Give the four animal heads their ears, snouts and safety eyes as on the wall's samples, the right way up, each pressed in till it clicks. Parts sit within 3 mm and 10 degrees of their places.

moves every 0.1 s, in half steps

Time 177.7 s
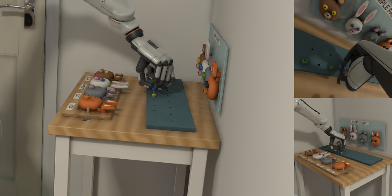C516 R516612664500600500595499469000t525550655i526579657m509562598r486558587l470557578e394507636

R494464500
R488454500500502502500
R468450503500504502500
R440454508
R418466511500502500500
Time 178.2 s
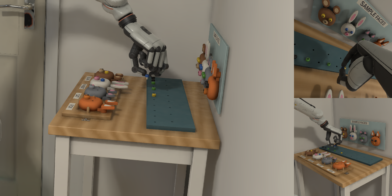C516 R506600665500600500594500467000t525550655i526579657m509562598r486558586l470557578e385503634

R406480511500504500500
R400492511
R400498511500504502500
R402502511
R408506511500504504500
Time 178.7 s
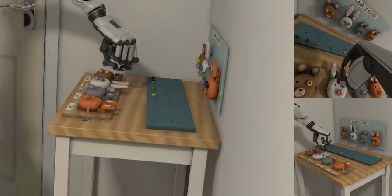C516 R480599668501600500593499464000t525550655i526579657m509562598r486558586l470557578e365498627

R424510509
R448516506500502502500
R468514503500502502500
R486508502
hold
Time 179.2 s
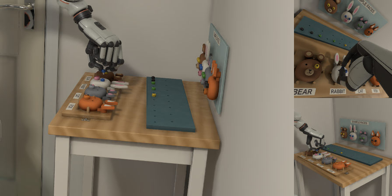C516 R470601670501600500592499462000t525550655i526579657m509562598r486558586l470557578e358498623

hold
hold
R500510498
R500520498
R500520498
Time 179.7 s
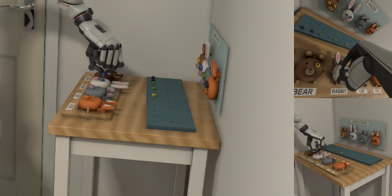C516 R470604670500600500592500462000t525550655i526579657m509562598r486558586l470557578e360498624

R500512500498500500500
R500510500
R500510500
R500508498
hold
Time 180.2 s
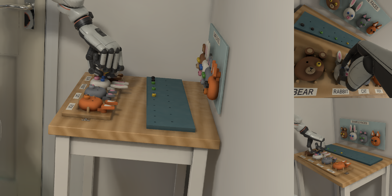C516 R470607670500600499592500462000t525550655i526579657m509562598r486558586l470557578e361498625

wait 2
Rt500501500i500499500
R498500498t501500500i500499500
R498498498t500499500i500501500
R500494500t500498500i500502500
R500488500t500497500i500503500
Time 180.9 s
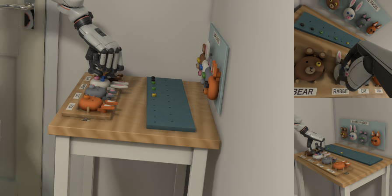C516 R470607670500600499592500462001t525549655i526580657m509562598r486558586l470557578e361498625

R500484498502500502500t500498500i499505500m500500503r500500502l500499502
R500488498t500501500m500499504r500500503l500499503
Rt500501500m500499505r500498504l501498504
Rm500500503r500500503l501500502
Rm500500503r500500503l501500503
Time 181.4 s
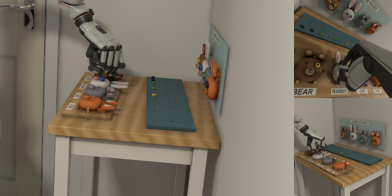C516 R470605670499600500592501462004t525548655i525585657m509561603r486557591l470555582e360498624

Rt499504500i500496500m500501503r500500503
R496498498t500505500i501494500l500500502
R492498496500498498500t500505500
Rt500503500i501494499
R498502498t500503500i501494500
